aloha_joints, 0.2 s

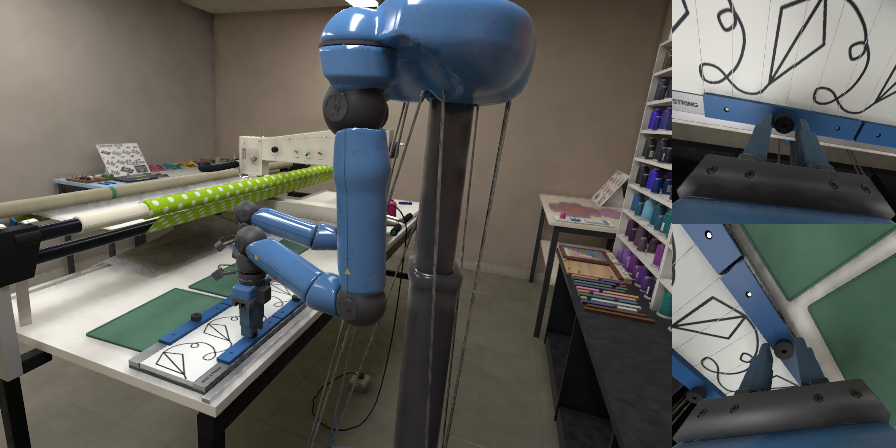R joints -4 -1 108 0 -106 130, 424 -189 908, 0 0 -100, 81 -59 0, 34. L joints -29 -13 119 0 -107 -166, 316 82 908, -1 0 -100, -26 -96 0, 35. Torso joints 777. Base. Camera 11 974 1422, 12 -96 -25, -99 -13 5
[-0.513, -0.220, 2.073, 0.002, -1.860, -2.894, 0.37, -0.074, -0.020, 1.878, 0.005, -1.855, 2.276, 0.36, 0.777, 0.000, 0.000, 0.000]

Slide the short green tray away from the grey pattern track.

[-0.513, -0.210, 2.115, 0.002, -1.912, -2.894, 0.37, -0.074, -0.011, 1.914, 0.005, -1.902, 2.257, 0.36, 0.777, 0.000, 0.000, 0.000]
